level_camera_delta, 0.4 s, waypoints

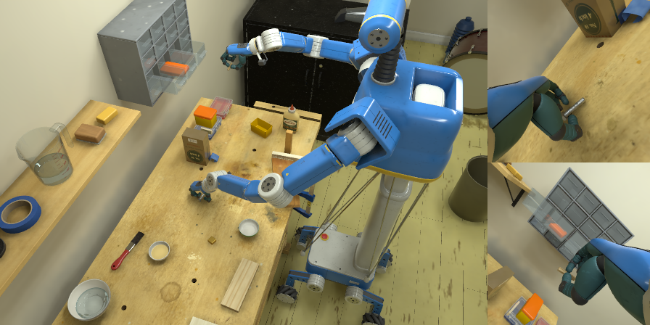R -86 971 1394, -40 91 9, -89 -41 21, 0, tips 18 35 106, 19 52 108, 7 44 65. L -226 1433 1064, -3 100 -5, 89 0 -46, 16, tips 17 -25 107, 17 -68 108, 6 -44 74. Base. Camera 1436, -2 75 67, 100 2 0

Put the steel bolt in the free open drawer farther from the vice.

R500500500500500500500t500503499i501495497m500500500 L501507500500500500499t499503500i500508500m500500500
